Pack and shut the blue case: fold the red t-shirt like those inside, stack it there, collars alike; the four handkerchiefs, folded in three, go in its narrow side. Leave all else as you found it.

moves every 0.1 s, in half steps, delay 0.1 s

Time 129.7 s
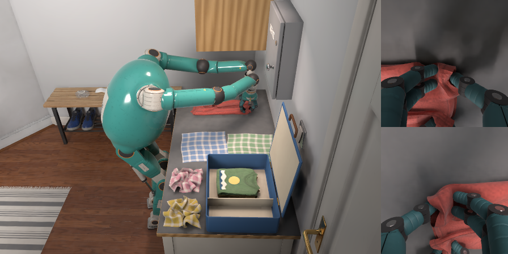C536 R575793686495599516400494506018t500483646i512519646m488516647e523729627 L577794715493599492600507494016t500516646i512484647m488484647e508740735

R496504500t500505500i500496501m500495500 L495500502t500495500i500505500m500505500
R496504500t500505500i500496501m500495500 L493502501t500495500i500506500m500505500
R496504500t500505500m500495500 Lt500494500i500506500m500505500
R496504500t500505500i500495500m500494500 L498502499t500494500i500506500m500505500
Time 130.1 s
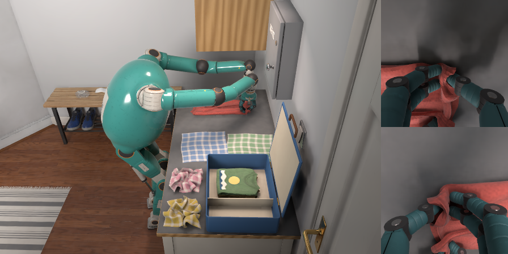C536 R574793686495599516400494506007t500488646i512514646m488511647e523729625 L575794715493599492600507494005t500511646i512489647m488489647e507742737

Rt500506499i500495500m500494499 Lt500494500i500506500m500506500
Rt500507499i500495500m500493499 L500502500t500498499i500507499m500507499
Rt500502499i500498500m500493499 Li500509499m500508499
Ri500500499m500493499 Li500504498m500509498
Rt500510496i500494498m500493497 Lt500495498i500504498m500504498
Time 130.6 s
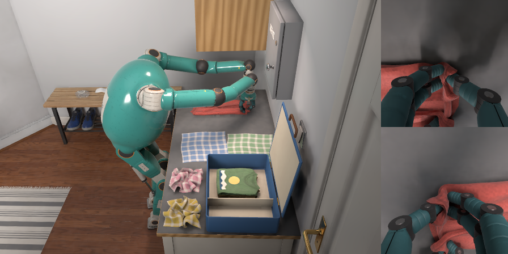C536 R573793686495599516400494506003t500490647i512512647m488508648e524730624 L575794715493599492600507494002t500511647i512492648m488492648e507742737

R502506501t500523488i500484493m500484491 Lt500487494i500510495m500509495
Rt500534479i500475488m500475485 Lt500479490i500516492m500514492
Rt500535476i500473486m500473483 Lt500475486i500520490m500519490
R500504500i500475487m500473484 L500502500
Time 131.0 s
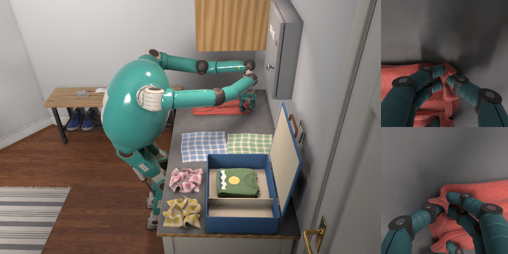C536 R573793686495599516400494506000t500492646i512510646m488506647e524730625 L575794715493599492600507494000t500510646i512494647m488493647e507742737

R496494500500500496500 L496492500500500496500t500476487
R490482501500500491500t500533477 L490478501500500491500
R486472501500500488500e510482462 L486470501500500488500
R486470501500502488500e510478466 L485470498498500487500
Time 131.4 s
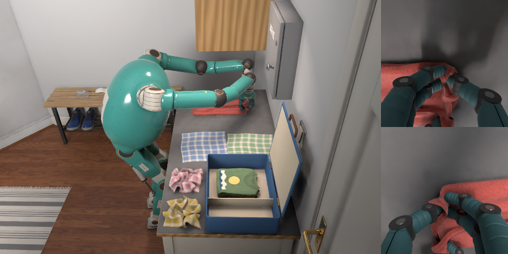C536 R572790686499599516400498506000t500493646i512508645m488506647e525729621 L574791715497600492600502494000t500509646i512495647m488493647e506744741

R487470499500502488500 L486472501498500487500e483508539
R488474500499500490500 L487474499500500488500e487498541
R493480501 L493480501
L496496500
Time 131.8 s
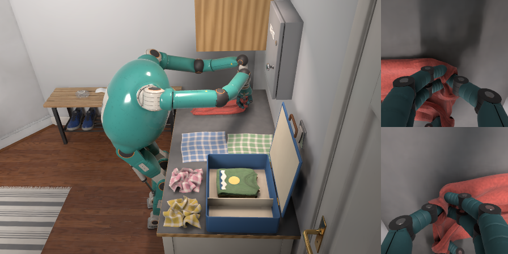C536 R570784686508599515400507506000t500493646i512508645m488506647e526725614 L572785715507599491600493494000t500509646i512495647m488493647e502746749

R500500500
hold
hold
hold
hold
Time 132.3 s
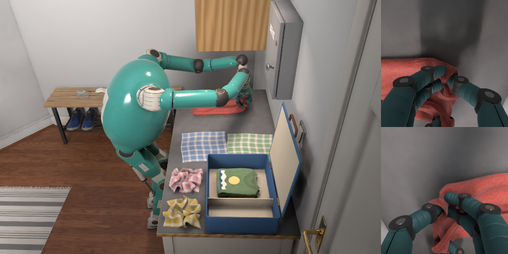C536 R569784686507599515400506506000t500493646i512508645m488506647e526725614 L571785715506599491600493494000t500509646i512495647m488493647e502746750

R502502501
hold
R502500501501502498500
hold
R500500500500500500500
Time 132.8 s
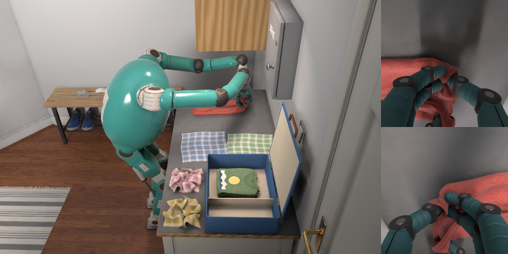C536 R570784686508599515401507507000t500493646i512508645m488506647e526725614 L571785715506599491600493494000t500509646i512495647m488493647e502746750

hold
R491492500500500496500 L493492501500500496500e492500518
R473476499500502488500 L474476502500500488500e480498548
R459462500499502481500 L458462502499500481500e468492569
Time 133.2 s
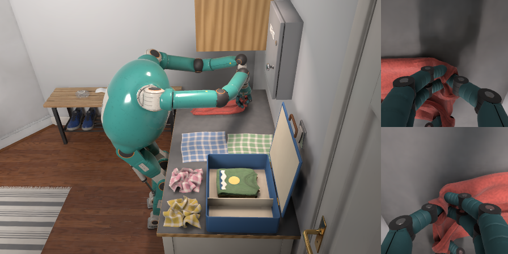C536 R569783686510598515401509507000t500493645i512507645m488506647e526724613 L570783715509599491599491494000t500509646i512495647m488493647e501746751

R454458500498500478500 L452458501498498478500e465492567
R456462501499500481500 L454462500499500481500
R459474500499502486500 L459474500499500486500
R462478499500502488500 L461480501498500487500e473492540
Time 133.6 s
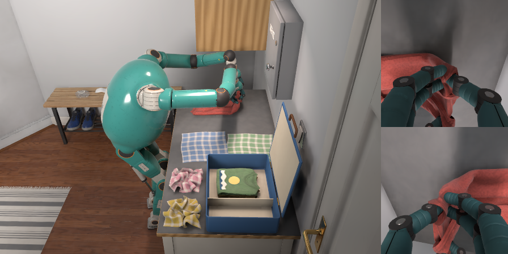C536 R559775686525596514403524508000t500493645i512507645m488506647e527719606 L561775715523597491597476494000t500509646i512495647m488493647e495745764

R460480498500502488500 L461482501497500489500e472486542
R459480500498500487500 L458480502499500490500e473490536
R459482500497500489500 L459482500500500488500
R468486500499500493500 L468486500499500490500
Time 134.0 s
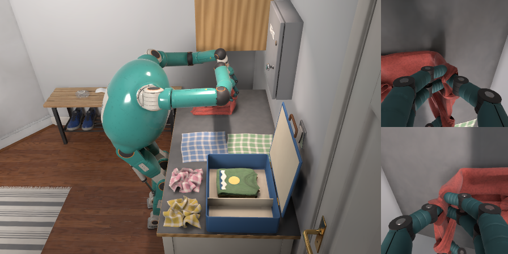C536 R551770686534593513406533508000t500493645i512507645m488506647e527716604 L553770715532594489594467495000t500509646i512496647m488493647e489743772

R484492500500502496500
hold
L498494508
hold
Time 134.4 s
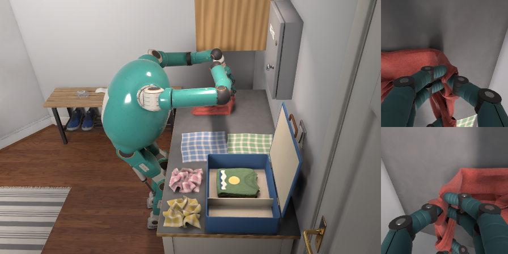C536 R549769686537592513407536509000t500493646i512507645m488506647e527715604 L550769714534593489593465495000t500509646i512496647m488493647e486744775

hold
hold
R493500505 L500494509501498498500
R492500507
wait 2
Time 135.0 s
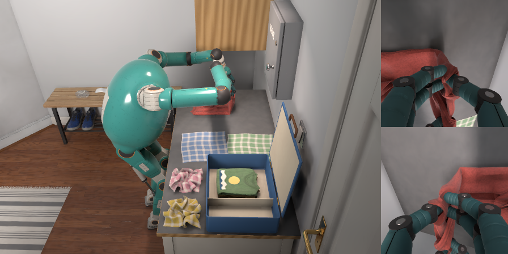C536 R548769686536592513407535509000t500493645i512507645m488506647e527715605 L550770714534593489594465495000t500509646i512496647m488493647e486744775

hold
B493501500
B478503500
B463504500
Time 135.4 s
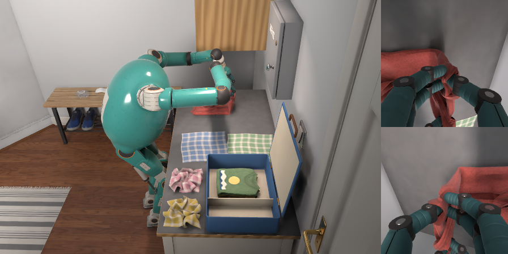C536 R547769686536592513407535509000t500493646i512507645m488506647e526715605 L549770715534593489594465495000t500509646i512496647m488493647e485744775

B456505500
R491496500 B458505499
B470504499
B487501499
